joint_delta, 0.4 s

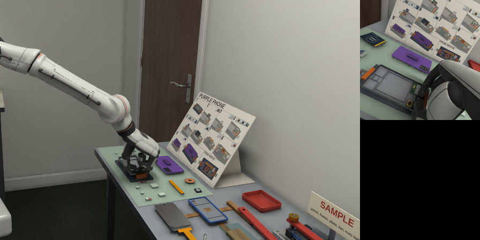R joints 28 10 109 17 39 -38, 607 -188 809, -4 19 -98, 96 -26 -9, 0, tips 24 52 155, 26 81 157, 9 63 92, -14 60 82, -31 58 74. Torso joints 308. Base. Camera -102 -1286 1395, 61 75 -28, 79 -61 8

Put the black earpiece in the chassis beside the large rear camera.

R500500500500500500505t500496500i499504500m500500509r500499505l501497506 B500500500
